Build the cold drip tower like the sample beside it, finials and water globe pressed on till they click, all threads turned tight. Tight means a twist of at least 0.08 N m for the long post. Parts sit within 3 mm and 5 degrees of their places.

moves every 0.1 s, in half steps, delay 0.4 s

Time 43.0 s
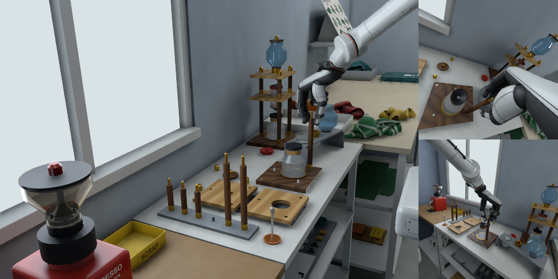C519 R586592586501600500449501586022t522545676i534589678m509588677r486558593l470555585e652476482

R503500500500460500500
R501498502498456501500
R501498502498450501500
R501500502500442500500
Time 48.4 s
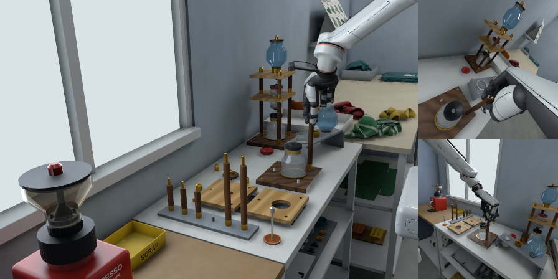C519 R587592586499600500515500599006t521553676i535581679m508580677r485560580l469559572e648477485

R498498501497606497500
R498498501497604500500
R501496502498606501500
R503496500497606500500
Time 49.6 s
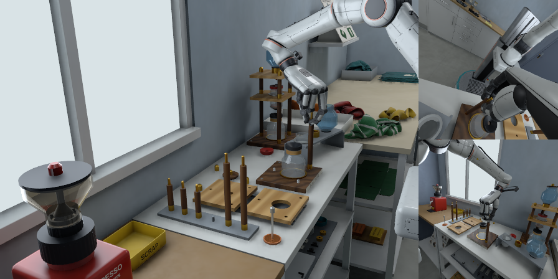C519 R585592587501600501567500426005t521553676i535580678m508579677r485560580l469559572e618501528

R500496497
Rt505513496i497490496m500497499
Rt502505498i499496498m500499499
R500496497500502500500t500499500i500501500m500501500
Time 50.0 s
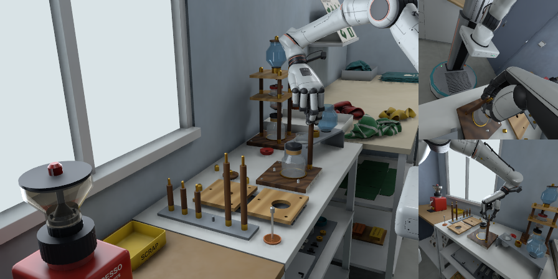C519 R586592587501600500514500401005t521552676i535580678m508579677r485560580l469559572e624501532

Rt500499500
R502496499500498500500t500499500i500502500m500502500
R502498499500490500500t500498500i500502500m500502500
R500498497500482500500t500496500i500505500m500505500r500500501l500500501
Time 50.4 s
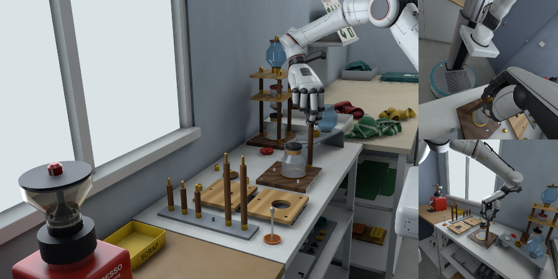C519 R586592587500600500514500401006t521552676i534581678m508579677r485560580l469559572e624501532

R500498497500452500500t500495500i499506500m500507501r501497504l500499502
R499500496500416500500r500497509l501497507
R498500494500400500500i499502500m501503501r500499506l501498504
R501498494500396497500t501500500r500499504l501498507
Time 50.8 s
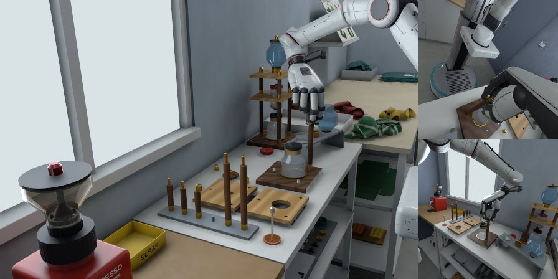C519 R586592587500600500516500401011t521549676i535583678m508581677r485560580l469559572e624501532

R502496496502396496500r500500503l501499506
R500498497502392499500l501499506
R502498496502394499500r500500503
R502496496503396497500r500500503
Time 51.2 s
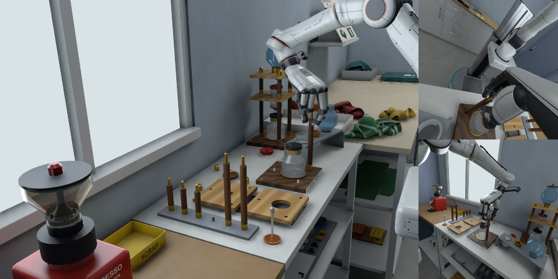C519 R585592587499600500565501424022t521545676i534589678m508588678r486558587l469557578e618500527

R502496496503394497500r500500503
R502496496502394499500
R502498496502396499500
R503498495503400500500
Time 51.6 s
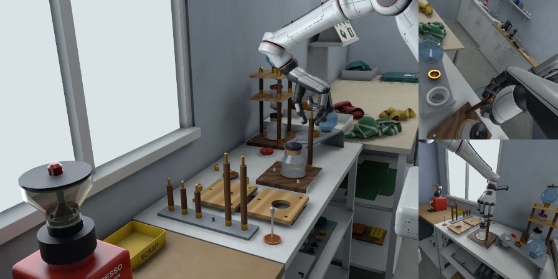C519 R586592587499600499600501494022t521545676i534589679m509588678r486557590l470555584e620491514

R503498495501400502500
R505496496501406502500
R503498497501412502500
R503498497501426502500
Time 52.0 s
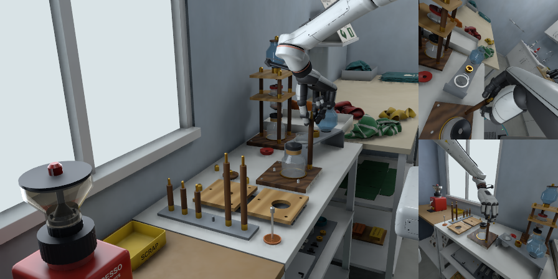C519 R586592586500600499574500567022t521545676i534589679m509588678r486557593l470555585e632481498

R502498499503436503500
R503498500503448503500
R503496500503458503500
R503498500500466503500
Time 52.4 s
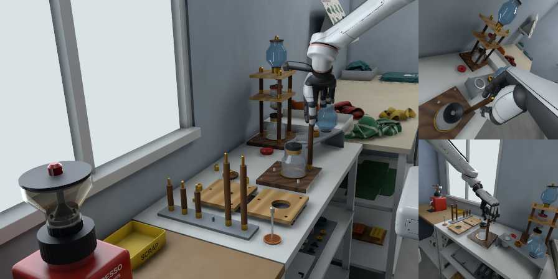C519 R586592586501600499511501599022t521545676i534589679m509588678r486557593l470555585e647477486

R503498500500470503500
R501498502501472502500
R501498502501474502500
R503498500498474501500
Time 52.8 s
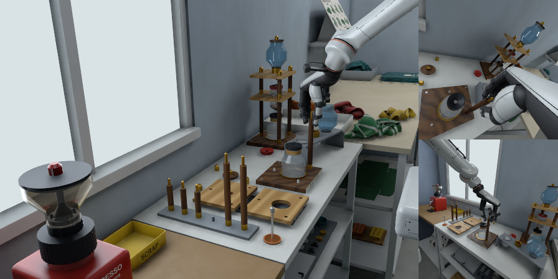C519 R586592586501600500470500595022t521545676i534589679m509588678r486557593l470555585e652476482

R501498502498472501500
R500498500500470500500
R502500499500468500500
R502500499500464500500
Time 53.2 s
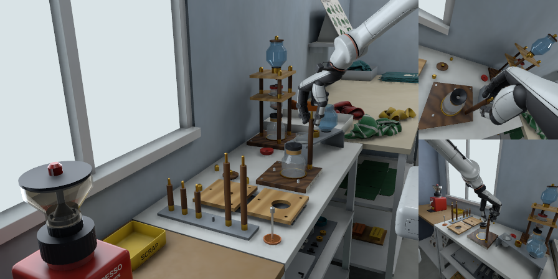C519 R587592586501600500449500586022t521545676i534589679m509588678r486557593l470555585e652476482

R501500502498460501500
R501498502498454501500
R501498502498446501500
R501500502500440500500
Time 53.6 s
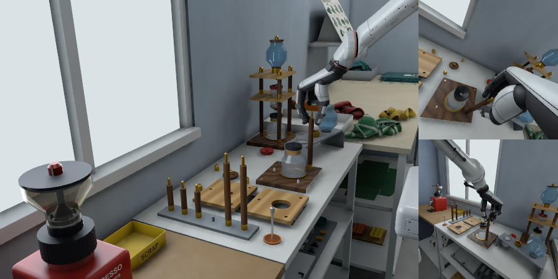C519 R587592586501600500431501573022t521545676i534589679m509588678r486557593l470555585e651477484

R501502502500430500500
R502500499497416500500
R503500500497406500500
R501502502497400500500
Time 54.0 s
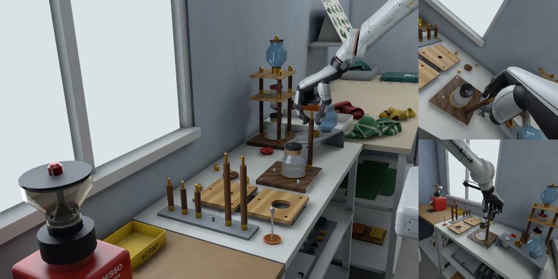C519 R587592586501600500410500543022t521545676i534589679m509588678r486557593l470555585e649477491

R501502502496398498500
R501502502496396495500
R500502500496416495500
R502502499496458495500
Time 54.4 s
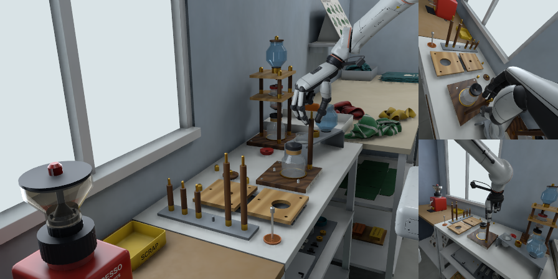C519 R586591587500600502401500483022t521545676i534589679m509588678r486557593l470555585e645482507

R503502497
hold
hold
hold
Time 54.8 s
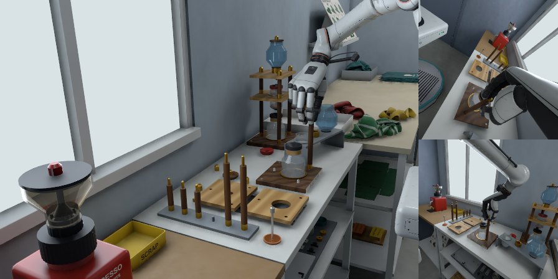C519 R586592587498600501438500422022t521545676i534589679m509588678r486557593l470555585e637491524

R502498499500500500500t500501500i500496499m500498500
R502498499500498500500t500504500i500493499m500495500
Ri500494500m500495500
R500498497500502500500t500504500i500496500m500495500
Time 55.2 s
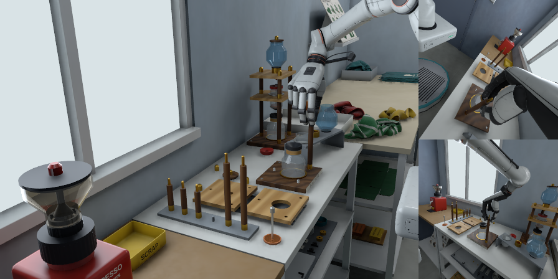C519 R586592587500600500442500419022t521545676i534589679m509588678r486557593l470555585e636493526

Rt500504500i500495500m500495500
R503498497500504500500i500499500m500495500
R502500499500510500500t500499500m500494500
R502500499500522500500t500506498i499497498m499497498r500500499l500500499
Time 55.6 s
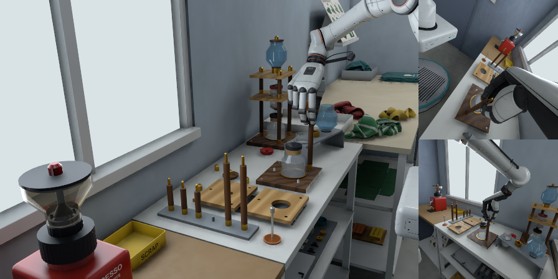C519 R586592587500600500442500419013t522549676i534583678m509583678r486557593l470555585e635493526

R503500497501554502500t501511497i499493498m499496497r500500496l501500496
R505498496501588502500t502515496i499492498m499496497
R503496495501604502500t503515495m500495497r500500496l501501496
R503498495503604500500t503516495i498491497m500494497r500500496l501501496
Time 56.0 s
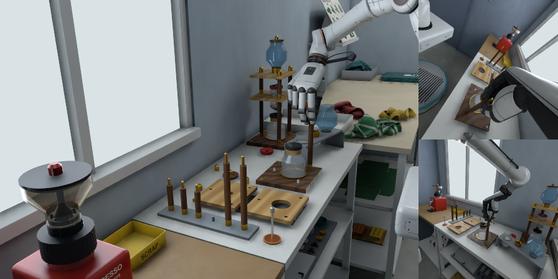C519 R586592587500600500437500423010t521549677i534582678m509579679r486557593l470555585e636492526

R502498493504598502500r500501496
R502496493504594502500t504516495m500495498r500501496l500501497
R502496493504582502500r500501496l500501497
R501496494504570502500
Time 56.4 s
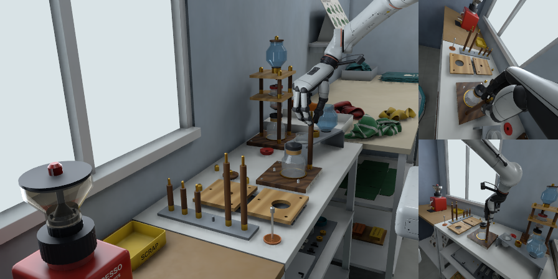C519 R586592587501600499403501477006t520551676i534580678m509578677r486557589l470556580e643485514

R501498494503560500500r499501496l500501497
R501498494503550500500
R501498494502544499500
R501498494502538499500i497490496r500502499l500501498
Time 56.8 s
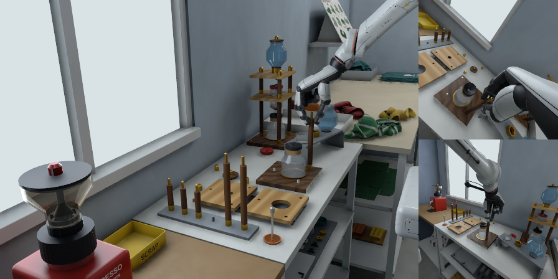C519 R587592587500600499409501541006t520552676i534580678m509578677r486558583l470557576e648478495

R499498496502532499500
R499498496502530499500
R499498496502528499500
R499498496502526499500
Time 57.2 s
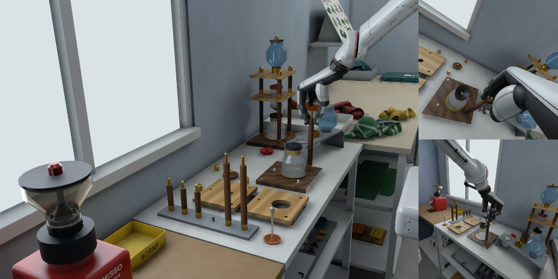C519 R587592586500600499431501572006t520552676i535581678m509579677r486559580l469558573e651477486

R499498496502526499500
R499498496500528500500
R499498496500530500500t505515495r499501499
R499498496499534498500
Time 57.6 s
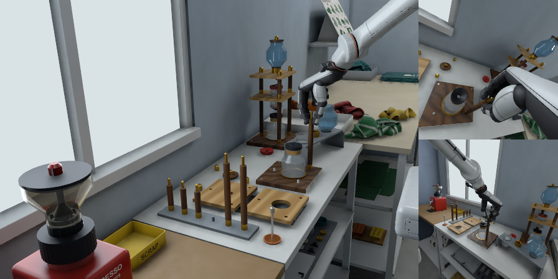C519 R587593586500600500448500586006t520552676i534581678m509579677r486560580l469559572e652476483

R497498497500538497500
R497498497502546499500
R497498497500558500500
R497498497500570500500
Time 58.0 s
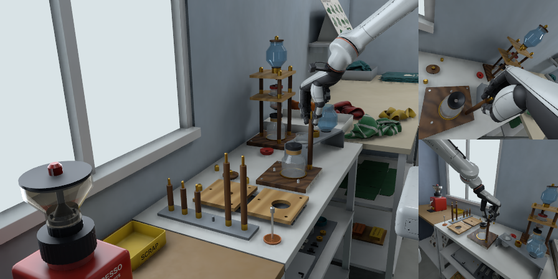C519 R587593586499600500469500595006t521553676i534581678m509579677r486561579l469559572e652476482

R496496498500582497500
R497496500500590497500
R497496500499596498500
R497496500499602498500
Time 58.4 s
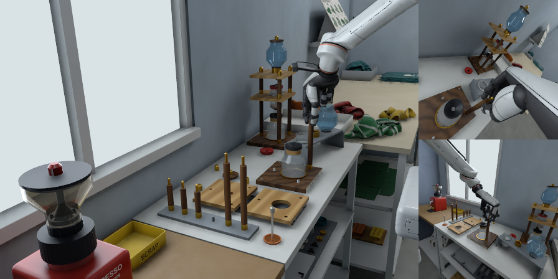C519 R587593586499600500508500600006t521553676i534582678m509579677r485561579l469559572e649477484

R496496501499604498500
R497496503497606500500
R500496503497606500500
R500496503497606500500
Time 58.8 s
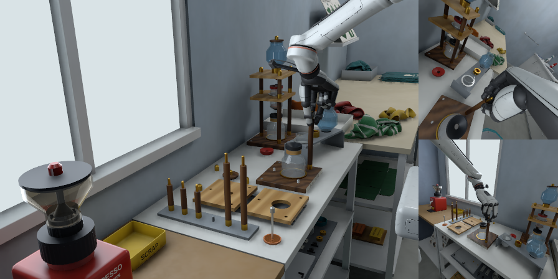C519 R586593586499600501571500571006t522552676i534582678m509578677r485561579l469559572e637480494

R501496502498604501500
R501496502498604501500
R501496502498606501500
R503496500500606503500
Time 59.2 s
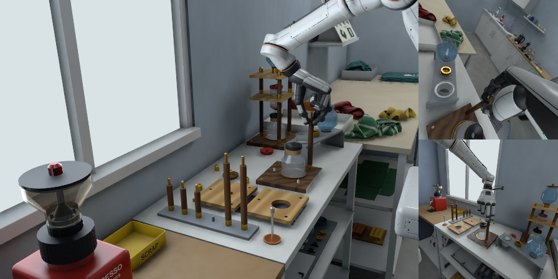C519 R586593586500600501600500498006t522552676i534582678m509578677r485561579l469559572e621489511

R504496502500606503500i497488496
R504496502500604503500
R504496499498568504500
R503496497498526504500
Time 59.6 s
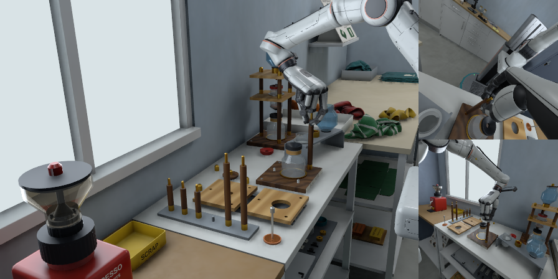C519 R585593587501600501569500427006t522552676i534582678m509578677r485561579l469559572e617499525

hold
Rt503514496m500497499
Rt503510497i498491496m500499499
hold
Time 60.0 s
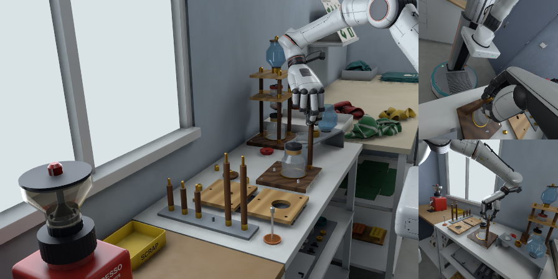C519 R586593587501600500515500401006t522552676i534581678m509578677r485561579l469559572e623501532

Rt502506498i499494498m500499499
Rt500501500i500499500m500499500
R502496499500502500500t500499500i500501500m500501500
R502496499500500500500t500499500i499501500
R502498499500496500500t500498500i499502500m500502500
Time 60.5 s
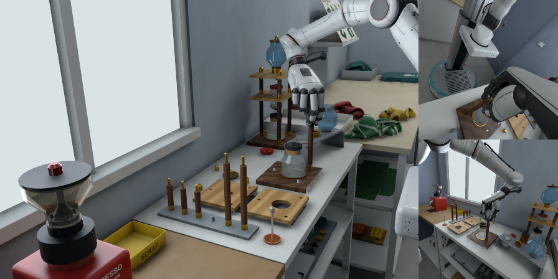C519 R586593587500600500514500401007t522552676i534581678m509578677r485561579l469559572e624501532

R500498497500488500500t500498500i500502500m500503500
R500498497500468500500t500495500i500506500m500509500r500498503l501498503
R500498497502432499500t500496500i500504500m500509500r500499505l500498504
R499500496502406499500t500498500m500505501r501496507l501497508
R498498494502396499500r500498508l500500506
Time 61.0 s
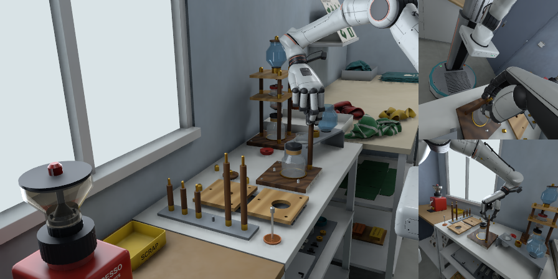C519 R586592587500600500514500401011t521549676i534584678m509580677r485561579l469559572e624501532

R501498494500394497500r500500506l501499503
R501498494500396497500r500501505l501500502
R502498496500396497500r500500503l501500502
R502498496502394499500r500500503l501500502
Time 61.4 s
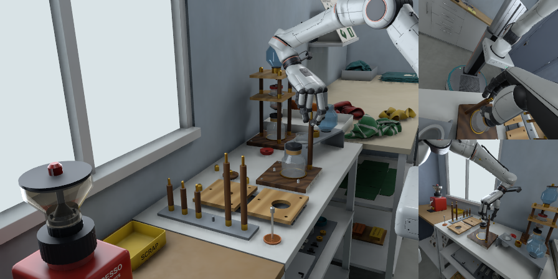C519 R586592587499600500557501418022t521545676i534588678m509589678r486559584l469557576e619501529

R502498496502392499500r500499502l500500502
R502496496503394497500l500500502
R502496496502396499500l500500502
R502498496503396500500
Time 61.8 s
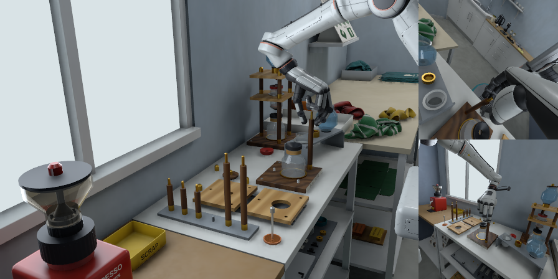C519 R586593587499600499599501483022t521545676i534588678m509588678r486558592l469556581e619493516

R503498495503400500500l501499501
R503498495501402502500
R503498497501408502500
R504498499501420502500
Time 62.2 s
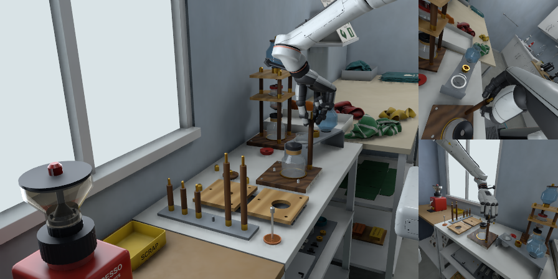C519 R586593586500600499585500552022t521545676i534588678m509588678r486557594l469556583e630482500

R505498496501432502500
R503498497503444503500
R502498499501454504500
R503498500500462503500
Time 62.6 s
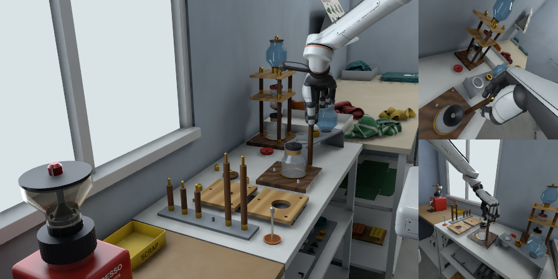C519 R586593586501600499518501598022t521545676i534588678m509588678r486557594l470555585e646477487

R501498502501468502500
R500498500501470502500
R503498500500472503500
R503498500500474503500
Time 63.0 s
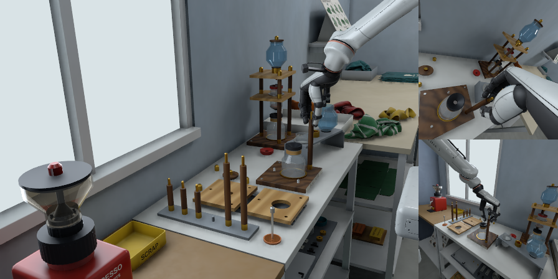C519 R587593586501600499473501596022t521545676i534588678m509588678r486557594l470555585e651476482

R501498502501474502500
R500498500500472500500
R500498500498470501500
R501500502498468501500
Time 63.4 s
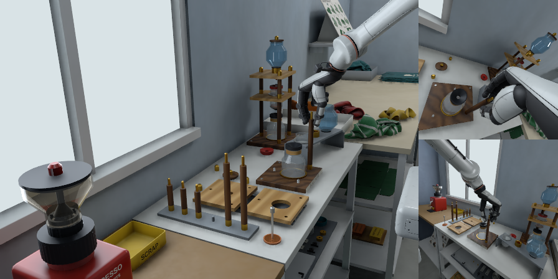C519 R587593586501600500451500587022t521545676i534588678m509588678r486557594l470555585e652476482

R503500500500462500500
R500498500500456500500
R500500500498450501500
R501500502498444501500
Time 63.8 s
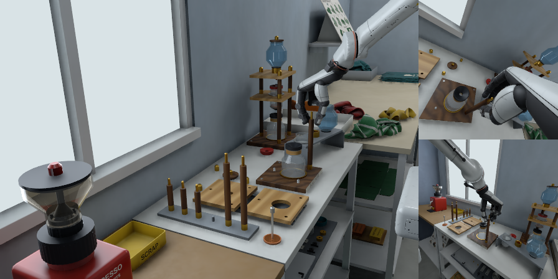C519 R587592586500600500433500575022t521545676i534588678m509588678r486557594l470555585e651477484

R503500500498436501500
R503500500499422498500
R501502502499412498500
R501502502497402500500
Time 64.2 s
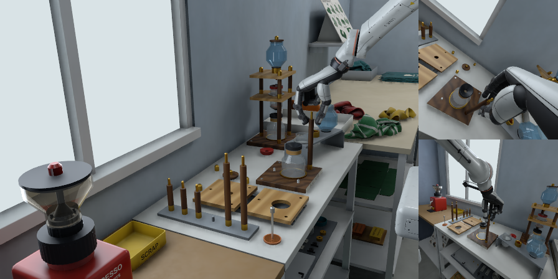C519 R586592586500600501413500549022t521545676i534588678m509588678r486557594l470555585e649477490

R503502500496398498500
R503502500497398497500
R500502500496400495500
R500502500496438495500
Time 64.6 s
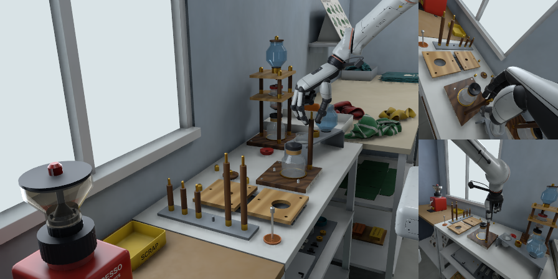C519 R586592587500600502400500493022t521545676i534588678m509588678r486557594l470555585e646481505

R502502499496478495500
hold
R503500497499500498500
hold
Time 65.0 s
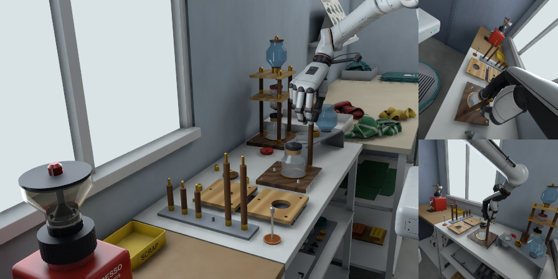C519 R586592587498600502427500431022t521545676i534588678m509588678r486557594l470555585e638490523

Rt500501501i500497500m500497500
Rt500504501i500494500m500494500
R502498499500498500500t500505500i500494500
Rt500507500i500493500m500494500
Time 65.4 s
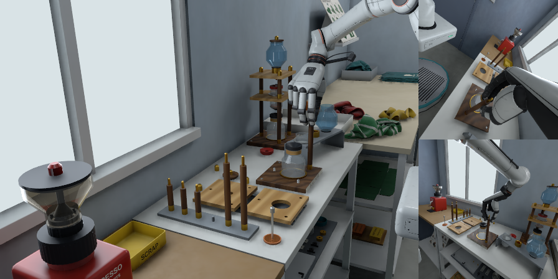C519 R586592587500600500441500419022t521545676i534588678m509588678r486557594l470555585e636492526

R500498497500502500500t500506500i500493500m500494500
Rt500501499i500499499m500494499
R502500499500504500500t500507497i499496498m500497498r500500499
R502500499500510500500t501514495i498494497m500496497r500500496l500501497
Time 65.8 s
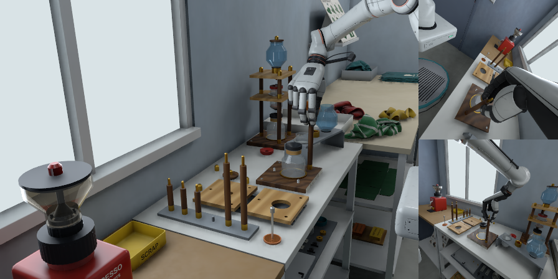C519 R586592587500600500442500419013t521548677i534583679m509583678r486557594l470555585e636493526

R503498497500518500500t501515496i498493498l501501496
R503498497500550500500m500495497r500500496
R503498497501584502500t502514496i499492498r500500496l501501496
R503498495501600502500t502515495i499491497m499493497r500500496
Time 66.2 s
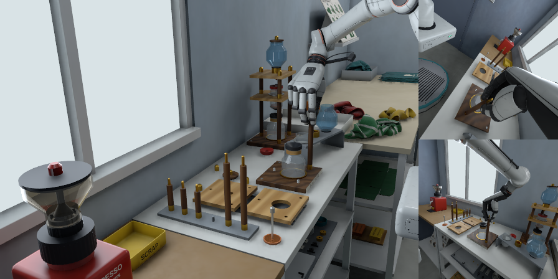C519 R586592587500600500440500420009t521550677i534581678m509579678r486557594l470555585e636492526

R503498495503606500500t503517495i498491497r500501496l500501497
R501498494504602502500t503518494i497491496m499492496r500501496l500501497
R502498493504594502500m500493497r500501496l500501497
R501498494504582502500r499501496l500501497
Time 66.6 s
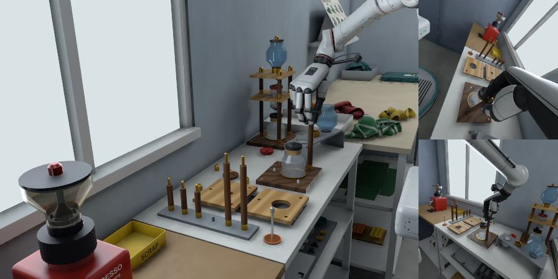C519 R586592587501600499415500447007t521552677i534581678m509580678r486557589l470557580e640487519

R499498496504568502500
R501498494503560500500i498490497r499502498l500501497
R501498494504550499500
R499498496504544499500
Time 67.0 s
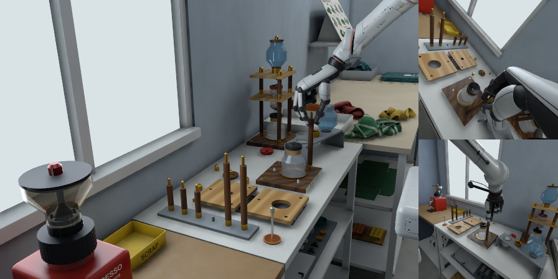C519 R587593587501600498402501521006t521552676i534580678m508579677r486558583l470558576e647479499

R500498497502538499500t503516495r500502499
R500498497500534500500
R499498496502528499500
R500498497502528499500
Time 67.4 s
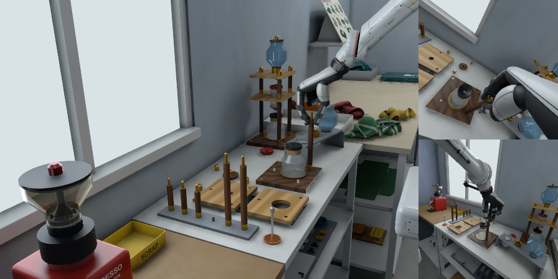C519 R587593586500600499422500563006t521553676i534581678m509580678r486559580l469559572e650477487

R500498497502526499500
R500498497502526499500
R500498497500526500500
R499498498499528498500
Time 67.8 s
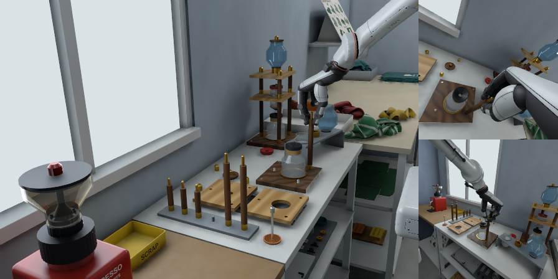C519 R587593586500600500442500581006t521553676i534581679m509580678r486561580l469559572e651477483

R499498498500532497500
R500498497502536499500
R500498497500544500500
R499498498499556498500
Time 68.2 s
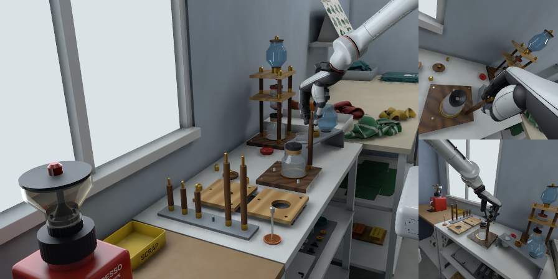C519 R587593586499600500460500591006t521553676i534581679m509580678r486561580l469559572e652476482

R499498498500566497500
R499498498500578497500
R497498500500590497500
R497498500500596497500i497488496
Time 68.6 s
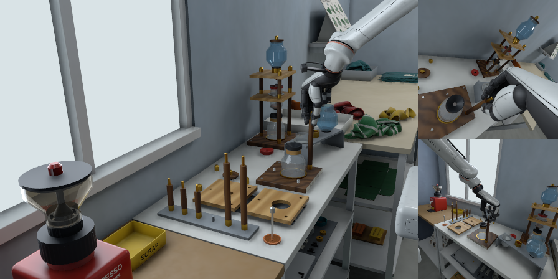C519 R587593586499600500487500599006t521553676i534581679m509580678r486561580l469559572e651477483

R498498501499600498500
R498498501497602500500
R498498501497604500500
R500498500499606498500
